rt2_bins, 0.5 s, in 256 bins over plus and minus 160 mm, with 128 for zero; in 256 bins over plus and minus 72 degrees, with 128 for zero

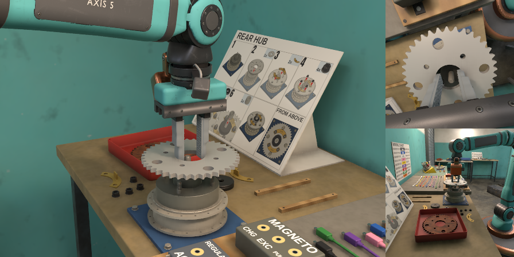R 531 160 139, 0 0 -100, -100 7 0, 30. Base. Camera 180 -513 438, 44 84 -32, 89 -46 0

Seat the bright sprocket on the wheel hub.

0 128 128 111 128 128 128 149 128 128 128
